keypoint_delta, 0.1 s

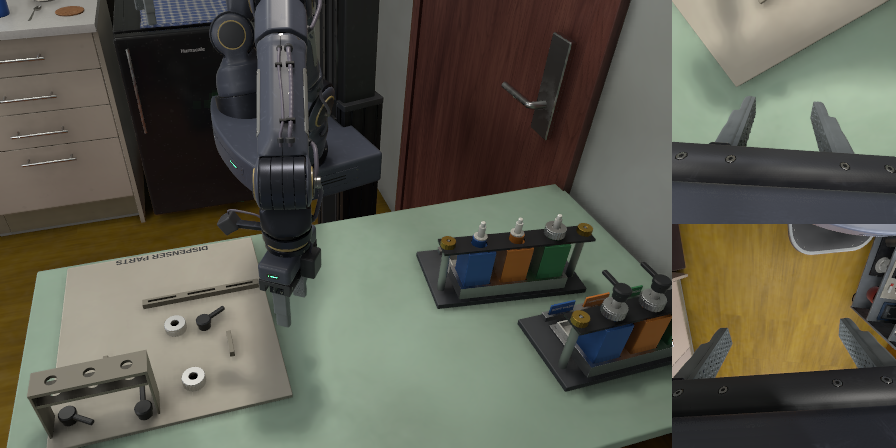R -462 470 1424, 0 100 0, 47 0 -88, 110. L -63 650 623, 1 100 -1, 31 0 95, 56. Base. Camera 775, 0 62 78, 100 -1 0

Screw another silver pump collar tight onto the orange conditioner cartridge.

R500500500 L451512480491500503505500499 B500500500
